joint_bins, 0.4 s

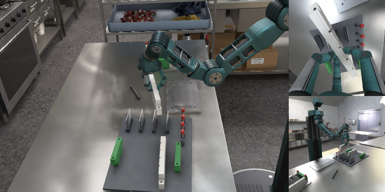R joints -12 45 90 -37 -110 -139, 589 49 226, -1 0 -100, -66 75 1, 11, tips 0 -7 151, 24 14 152, -6 3 152. Torso joints 709. Base. Camera 490 1200 953, 9 -83 -55, -100 -7 -6

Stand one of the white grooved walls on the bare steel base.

163 103 152 142 138 114 0 128 128 128 128 128 128 128 128 128 128 128 128 128
